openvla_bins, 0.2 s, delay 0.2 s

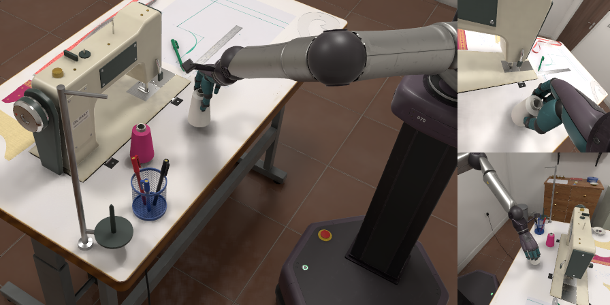R -71 -139 1546, -25 70 67, -22 -72 66, 40, tips 15 18 124, 21 73 126, 4 73 125, -12 67 122, -27 68 109. Camera 1129, 8 -69 -72

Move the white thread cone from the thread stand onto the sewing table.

128 133 134 128 128 128 66 128 128 128 128 128 128 128 128 128 128 128 128 128 128 128
